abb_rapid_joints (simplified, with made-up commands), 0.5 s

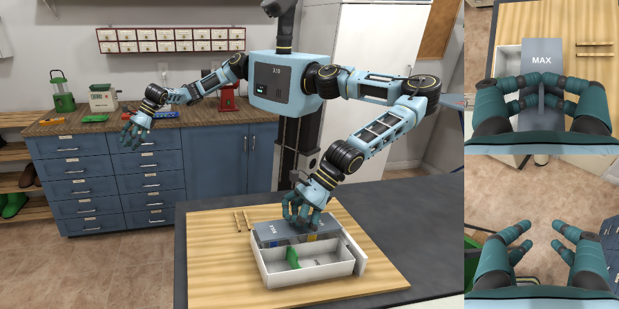R joints 47 40 -42 95 -146 75 -53, 641 -242 143, 64 -1 -77, -1 -100 0, 30, tips 19 -23 131, 19 23 131, -19 24 131, -19 -23 131. L joints 57 96 -79 109 -84 31 -114, 483 423 99, 58 -23 -78, -48 -87 -10, 0, tips 19 7 108, 19 -7 108, -19 -10 109, -19 10 109. Torso joints 791. Base. Camera 938 747 571, -57 -69 -45, -77 64 0
T_ROB_R: MoveAbsJ [46.6,39.7,-42.1,94.8,-145.6,74.7,-53.3], v10, fine, tool0;
T_ROB_R: g_MoveTo 30.0;
T_ROB_R: Set_thumb [18.6,-23.1,131.4];
T_ROB_R: Set_index [18.6,23.1,130.8];
T_ROB_R: Set_middle [-18.6,23.7,130.9];
T_ROB_R: Set_ring [-18.6,-23.2,131.1];
T_ROB_L: MoveAbsJ [57.3,96.3,-78.8,108.9,-84.3,30.6,-113.7], v10, fine, tool0;
T_ROB_L: g_MoveTo 0.0;
T_ROB_L: Set_thumb [18.6,6.8,108.3];
T_ROB_L: Set_index [18.6,-7.2,108.1];
T_ROB_L: Set_middle [-18.6,-10.4,108.8];
T_ROB_L: Set_ring [-18.6,10.2,108.8];
Set_torso [790.9];
Set_base [0.0,0.0,0.0];

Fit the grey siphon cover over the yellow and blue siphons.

T_ROB_R: g_MoveTo 29.7;
T_ROB_R: Set_thumb [18.6,-23.2,131.4];
T_ROB_R: Set_index [18.6,23.2,130.8];
T_ROB_R: Set_middle [-18.6,23.6,131.0];
T_ROB_R: Set_ring [-18.6,-23.1,131.2];
T_ROB_L: MoveAbsJ [56.0,94.7,-79.4,108.2,-87.8,29.3,-111.3], v30, fine, tool0;
T_ROB_L: g_MoveTo 0.1;
T_ROB_L: Set_thumb [18.6,6.1,107.6];
T_ROB_L: Set_index [18.6,-6.4,107.5];
T_ROB_L: Set_middle [-18.6,-8.1,107.1];
T_ROB_L: Set_ring [-18.6,7.9,107.1];
